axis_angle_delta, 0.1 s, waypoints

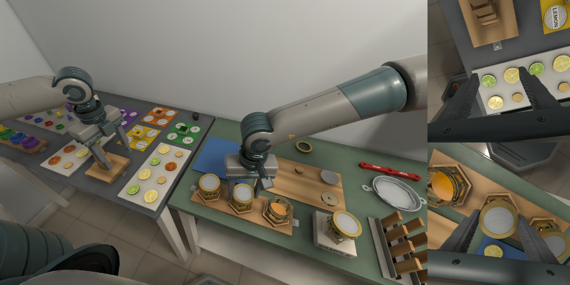R 421 35 79, 0 0 -100, -34 94 0, 69. L 380 467 130, 0 0 -100, 99 -11 0, 74. Base. Head 20 45. Camera 131 31 585, 66 24 -71, 34 -94 0

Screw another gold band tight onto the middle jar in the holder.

right position: 0.0 0.0 0.0; rotation: -0.04 0.07 -1.00 0.7; gripper: 5.9
left position: 0.0 0.0 0.0; rotation: 0.04 0.03 -1.00 0.9
base: 0.0 0.0 0.0
head: -0.7 -0.3
